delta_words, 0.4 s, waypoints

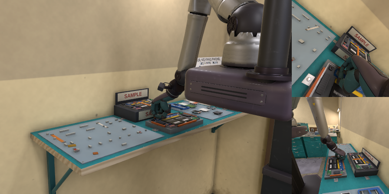R 67 340 1104, 0 100 0, -68 0 73, 0, tips 18 42 103, 19 53 104, 7 43 71, -10 40 63, -21 39 57. Base. Camera 355, 1 21 98, 100 -3 0

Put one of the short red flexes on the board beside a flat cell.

R right 1 up 25 away 1 tipaway 0 open 1t500493504i499505504m500501502r500500503l500500502 B500500500
